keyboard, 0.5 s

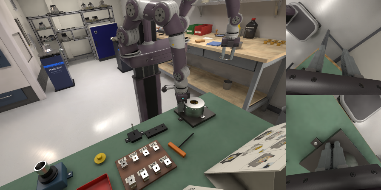R 155 530 632, 1 100 0, 5 0 100, 8. L 516 359 913, 0 100 1, 91 1 -41, 40. Base. Camera 1420, -6 54 84, 99 12 0

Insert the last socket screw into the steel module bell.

R> f2 w1 x8
